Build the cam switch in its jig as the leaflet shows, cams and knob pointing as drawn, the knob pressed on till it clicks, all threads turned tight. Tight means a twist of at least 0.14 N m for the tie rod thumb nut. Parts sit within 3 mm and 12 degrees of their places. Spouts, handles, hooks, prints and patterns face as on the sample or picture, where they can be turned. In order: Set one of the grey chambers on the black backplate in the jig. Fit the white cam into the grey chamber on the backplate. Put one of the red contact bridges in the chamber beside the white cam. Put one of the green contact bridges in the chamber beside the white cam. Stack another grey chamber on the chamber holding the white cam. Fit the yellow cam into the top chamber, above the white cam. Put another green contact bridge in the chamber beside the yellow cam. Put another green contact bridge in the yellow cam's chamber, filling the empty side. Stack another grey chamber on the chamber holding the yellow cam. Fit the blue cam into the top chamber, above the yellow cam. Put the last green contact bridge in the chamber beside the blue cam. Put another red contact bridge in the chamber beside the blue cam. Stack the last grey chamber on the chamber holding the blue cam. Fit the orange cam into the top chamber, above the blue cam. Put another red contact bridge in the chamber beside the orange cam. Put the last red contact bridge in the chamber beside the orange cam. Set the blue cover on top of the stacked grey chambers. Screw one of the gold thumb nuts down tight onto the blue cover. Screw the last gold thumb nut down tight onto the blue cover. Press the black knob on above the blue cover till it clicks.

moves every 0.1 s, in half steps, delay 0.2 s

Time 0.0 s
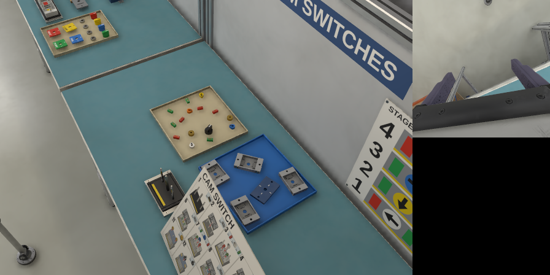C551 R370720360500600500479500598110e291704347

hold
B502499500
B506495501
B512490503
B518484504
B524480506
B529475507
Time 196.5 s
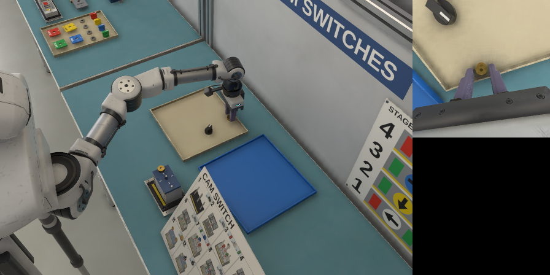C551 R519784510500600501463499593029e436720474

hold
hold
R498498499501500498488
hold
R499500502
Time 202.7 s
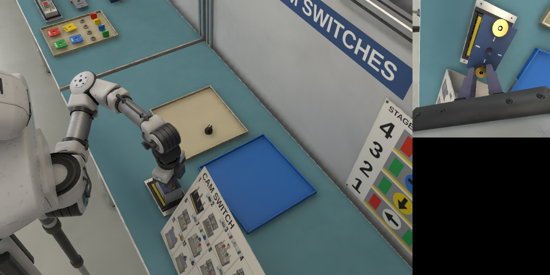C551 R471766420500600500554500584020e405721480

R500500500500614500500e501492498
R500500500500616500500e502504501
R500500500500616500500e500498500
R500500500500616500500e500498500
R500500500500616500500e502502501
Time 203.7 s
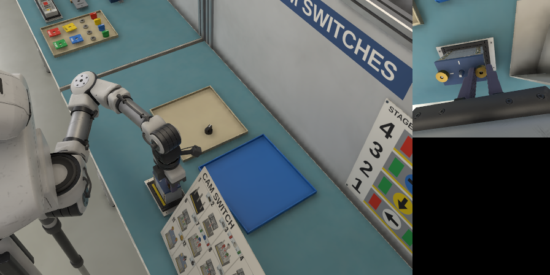C551 R470766420499600501547501412020e406722480

hold
hold
R500500500500500500500
hold
hold
hold
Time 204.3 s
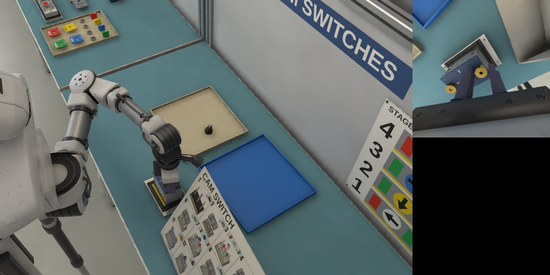C551 R471766420500600501516501401028e405720480

R500500500500454500500
R500500500500410500500e488460493
R500500500500390500500
R500500500500388500500e485452490
R500500500500388500500
R500500500500388500500e486450486
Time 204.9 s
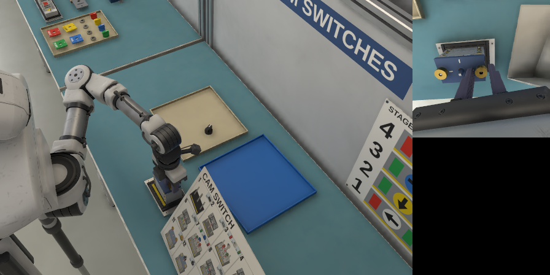C551 R471766420499600501562501422028e403714479

R498500499500388500500
R500500500500388500500e494478493
R500500500500388500500
R500500500500388500500e500504500
R500500500500388500500
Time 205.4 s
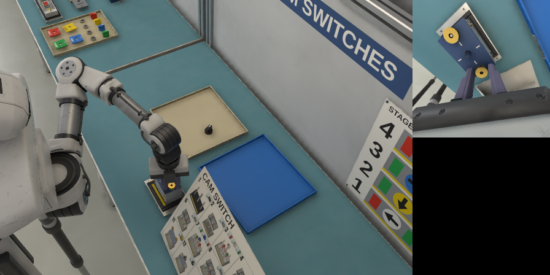C551 R471766420500600500598500522028e400703476

R501500498500388500500e500508504
R500498500500388500500
R500500500500388500500e501506503
R500500500500386500500
R500500500500388500500e503508503
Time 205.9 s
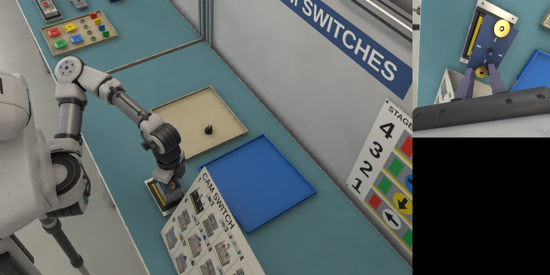C551 R471766420500600501533499595028e400702476

R500500500500388500500e501506503
R500500500500388500500e502512505
R500500500500388500500e500500500
R500500500500394500490e501506503
R500500500500430500500
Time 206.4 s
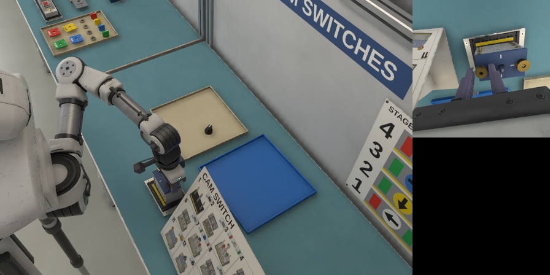C551 R470766420500600501436499577028e400703476

R502500501500478500500
R500500500500538500500
R500500500500586500500
R500500500500608500500
R500500500500614500500e512550513
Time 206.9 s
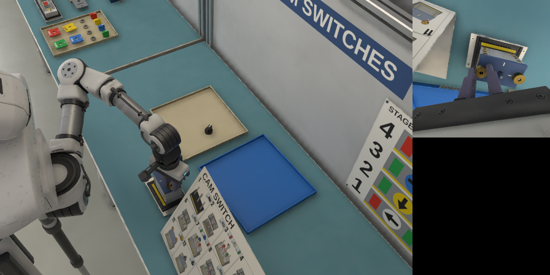C551 R471766420500600501422499562020e401705477

R500500500500614500497
R500500500500612500500e514546508
R500500500500612500500
R500500500500612500500e509530504
R500500500500612500500e503502499
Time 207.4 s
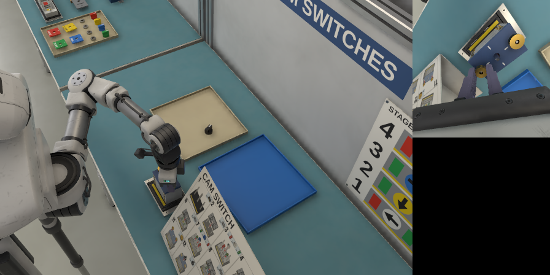C551 R470766420500600501512499599020e404718480

R500500500500612500500e503502499
R500500500500612500500e499490497
R500500500500612500500e500500500
R500500500500612500500e501494498
R500500500500614500500e503500499
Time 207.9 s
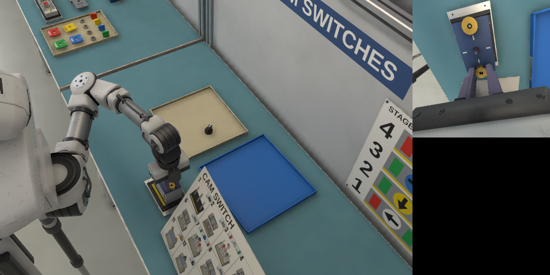C551 R471766420500600500591500542020e405722480

R500500500500614500500e502504501
R500500500500612500500e501494498
R500500500500612500500e502504501
R500500500500612500500e498492499
R500502500500612500500e500500500
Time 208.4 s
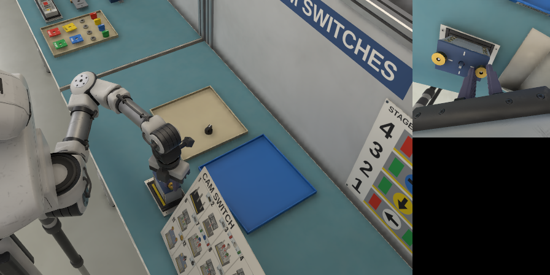C551 R471766420500600501583501445020e405721480

R500502500500604500508e504512501
R500502500500570500500e501512503
R500500500500530500500e498494499
hold
hold
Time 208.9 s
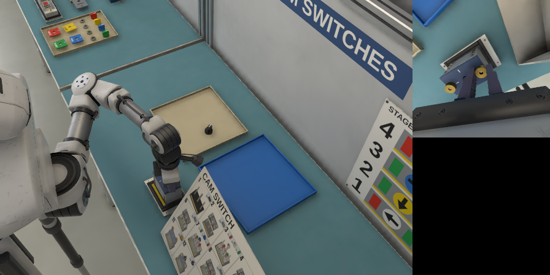C551 R471766420500600501517501401020e406722480

R500500500500500500500
hold
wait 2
R500500500500454500500e492482499
R500500500500410500500
R500500500500390500500e486454492
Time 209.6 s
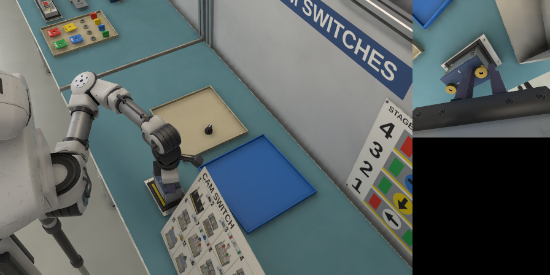C551 R471766420500600501518501402028e406721480

R500500500500388500500
R500500500500386500500e485448488
R500500500500388500500
R500500500500388500500e487448484
R501500498500388500500
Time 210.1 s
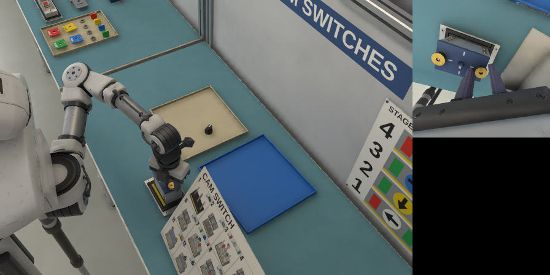C551 R471766420500600501593501462028e402711478

R500500500500388500500e496484494
R500500500500388500500e497500501
R500500500500388500500e499506504
R500500500500388500500e498498499
R500500500500388500500e499504502
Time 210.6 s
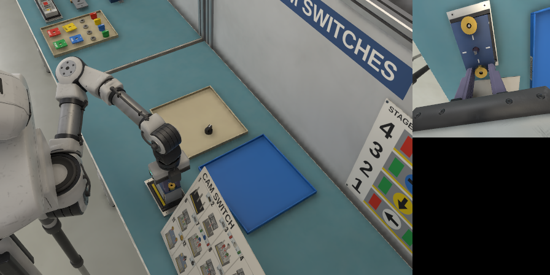C551 R471766420500600501581500559028e400703476

R500500500500388500500e498496499
R500500500500388500500e500500500
R500500500500388500500e498496499
R500500500500388500500e502504501
R500500500500388500500e500498500
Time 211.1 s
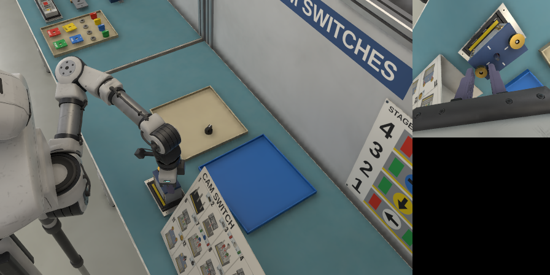C551 R471766420500600501502499600028e400702476

R500500500500388500500e502504501
R500500500500394500490
R500500500500430500500e499494497
R500500500500478500500e502512505
R500500500500538500500
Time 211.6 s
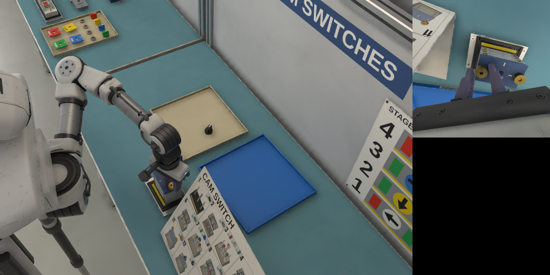C551 R471766420500600501413500550028e400702476

R500500500500586500500
R500500500500608500500e511550515
R500500500500612500497
R500500500500612500500e511546511
R500500500500612500500
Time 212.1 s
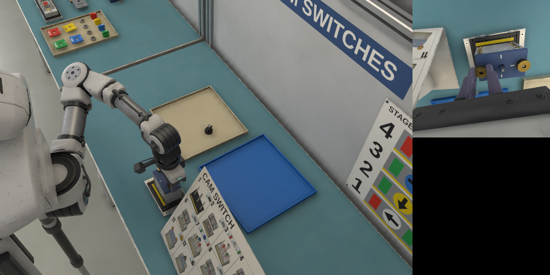C551 R470766420500600501453499588020e402710478

R500500500500612500500e512544507
R500502500500614500500
R500502500500614500500e507524503
R501502498500612500500e497496501
R500502500500612500500e496490499
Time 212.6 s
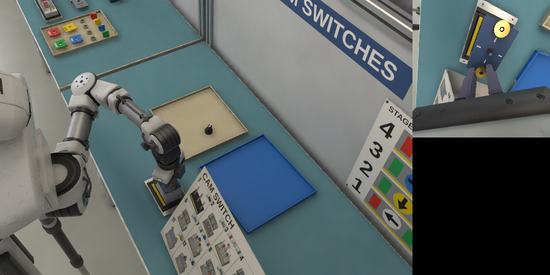C551 R470766420500600501541499591020e405722480

R500502500500612500500e500504500
R500502500499612502500e497496501
R500502500499612502500e502502501
R500502500500612500500e499490497
R500502500500612500500e503500499
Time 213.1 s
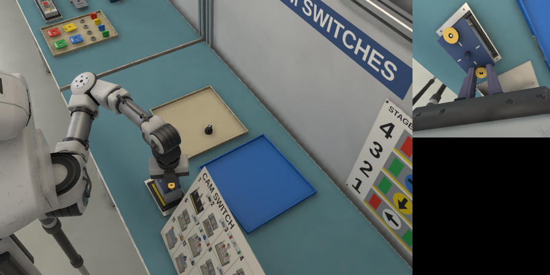C551 R470766420500600501600500502020e405722480

R500502500500612500500e497498501
R500502500500612500500e497500501
R500502500500612500500e504508500
R500502500500606500508e498496499
R500502500500570500500e494484498
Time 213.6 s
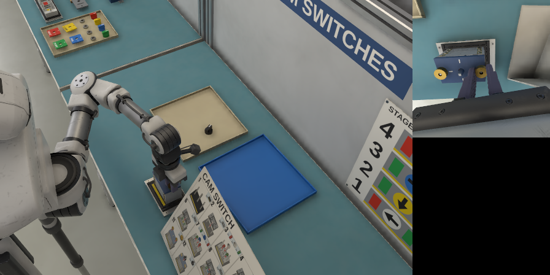C551 R470766420500600501555501416020e405721480

R500502500500530500500
hold
hold
hold
hold
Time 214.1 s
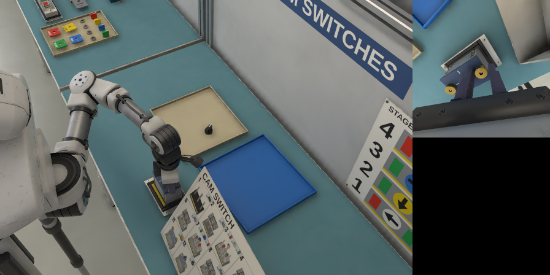C551 R470767420500600501515501401028e405720480

hold
R500500500500456500500
R500500500500410500500e490462494
R500498500500388500500
R500498500500388500500e487452490
R501500498498388499500e485452488
R500500500500388500500
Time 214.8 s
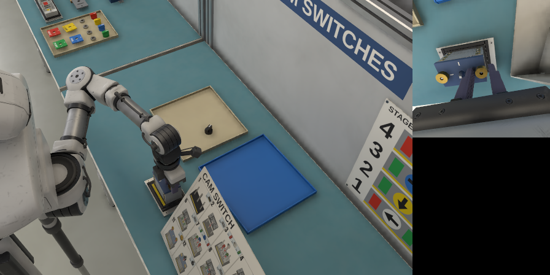C551 R470766420500600501562501422028e403714479

R500500500500388500500e487450484
R500500500500388500500e491470490
R500500500500388500500e495488496
R501500498500388500500e501504503
R500500500500388500500e498498499
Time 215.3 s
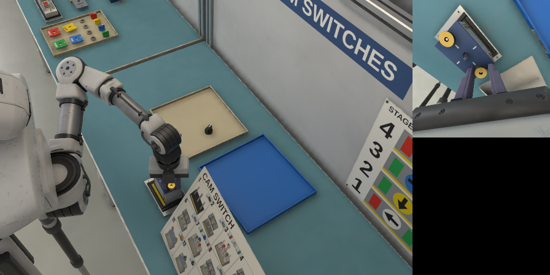C551 R471766420500600501599500512028e400703476

R500500500500388500500e497500501
R500500500500388500500e498496499
R500500500500388500500e501504503
R500500500500388500500e500500500
R500500500500388500500e500502500
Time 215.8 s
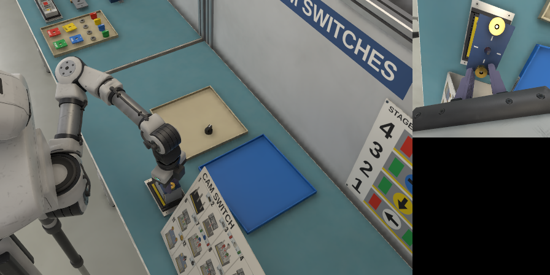C551 R471766420500600501542499591028e400702476

R500500500500388500500e500500500
R500500500500386500500e502512505
R500500500500386500500
R500500500500396500490e501508503
R500500500500432500500e504518506
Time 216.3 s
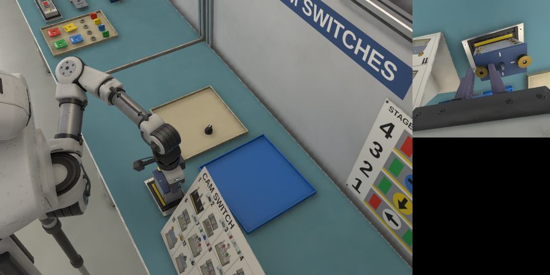C551 R470766420500600501444499583028e400703476

R500502500500478500500
R502500501500538500500
R500500500500586500500
R500500500500608500500e510544513
R500500500500612500500
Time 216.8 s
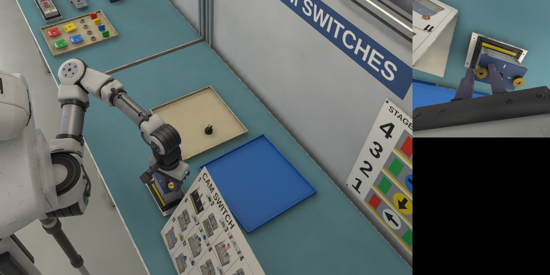C551 R471767420500600501417499556028e401707477

R500500500500612500500
R500500500500612500500e512546509
R500500500500612500496
R500500500500612500500e506518502
R500502500500612500500e500500500
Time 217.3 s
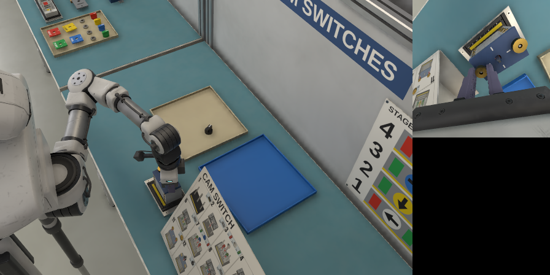C551 R471766420500600501502499600021e404719480

R500502500500612500500e504512501
R500502500500612500500e500500500
R500502500500612500500e500500500
R500502500500612500500e498494499
R500502500500612500500e498496499
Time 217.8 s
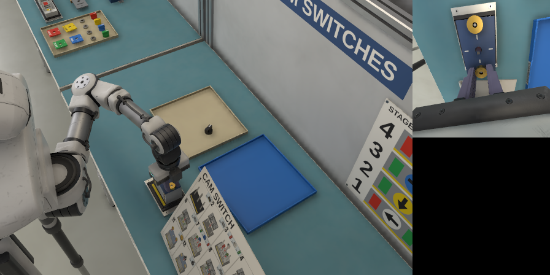C551 R471766420500600501586500551021e405722480

R500502500500612500500e500500500
R500502500500614500500e498496499
R500502500500614500500e502506501
R500502500500612500500e500500500
R500502500500612500500e500500500
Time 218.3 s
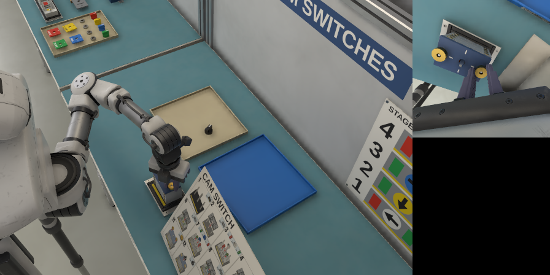C551 R471767420500600501588501453021e405721480

R500502500500606500510
R500502500500570500507e506516500
R500502500500528500500
R500502500500506500500
hold
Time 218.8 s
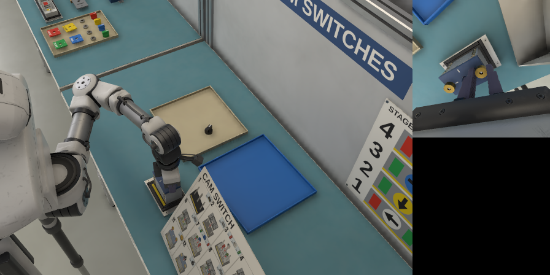C551 R471767420500600501518501402021e406724481

hold
hold
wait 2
R500500500500454500500
R500500500500410500500
R500498500500390500500e487458495
